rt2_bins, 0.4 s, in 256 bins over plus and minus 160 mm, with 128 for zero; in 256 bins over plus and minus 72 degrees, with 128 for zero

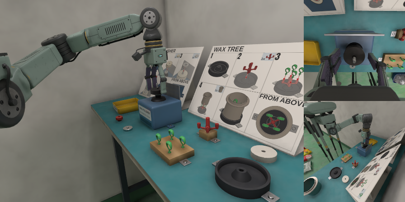R 721 6 138, -1 0 -100, -19 -98 0, 76. Camera 267 -550 305, 58 76 -29, 77 -62 -10

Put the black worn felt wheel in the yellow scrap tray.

0 128 128 128 128 128 128 153
